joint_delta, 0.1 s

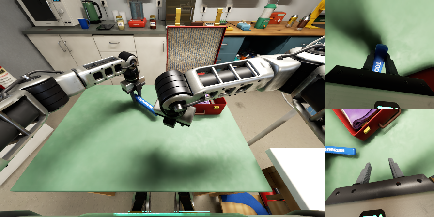R joints 89 20 -93 124 -110 100 128, 352 -46 131, 33 -13 -94, -42 -91 -2, 50. L joints 76 20 -81 60 -104 87 86, 564 144 47, 0 0 -100, 73 -68 0, 29. Torso joints 392. Base. Head 0 49. Camera 118 0 462, 66 0 -75, 0 -100 0

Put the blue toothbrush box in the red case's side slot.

R500467492484484494479500 L502496495515502502454492 B500500500
